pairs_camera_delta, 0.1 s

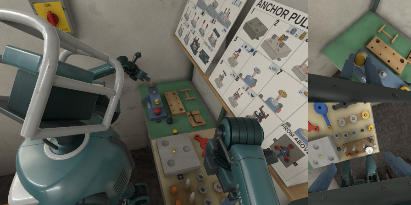R 167 209 472, 3 72 69, 16 68 -72, 110. L -45 -144 1033, 51 22 83, 67 50 -55, 24. Base. Camera 1605, -3 -72 -69

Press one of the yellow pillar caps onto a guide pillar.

R: position x=+0 y=+0 z=+1 | L: position x=+2 y=+15 z=-9 rotation rx=-0.3 ry=+0.1 rz=+0.1 grip=-11 | base forward=+0 left=+0 turn_left=+0.0
